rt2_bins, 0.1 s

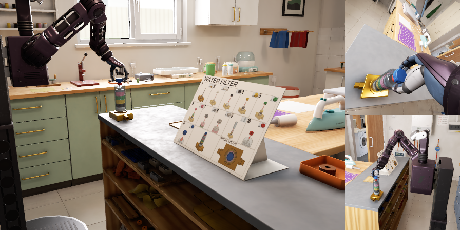R 452 -96 207, -1 -1 -100, 89 -45 0, 45, tips 13 10 104, 20 68 105, 5 68 105, -8 34 56, -18 32 50. Base. Camera -122 -1652 419, 48 84 -24, 87 -50 -1

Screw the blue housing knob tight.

0 128 128 128 128 127 170 112 128 128 128 128 128 128 128 128 128 128 128 128 128 128 128 128 128 128
